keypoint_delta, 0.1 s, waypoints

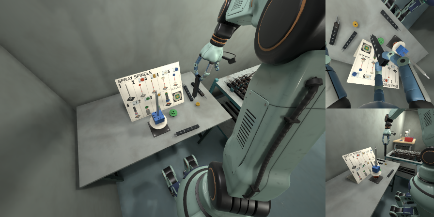R 189 390 462, -19 97 -12, -84 -23 -48, 84, tips 0 -116 123, 16 6 149, -16 5 149. Base. Camera 728, 0 83 56, 100 0 0

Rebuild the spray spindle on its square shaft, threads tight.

R430466464476499482499496508t500499498i487497495m513498495 B501501500
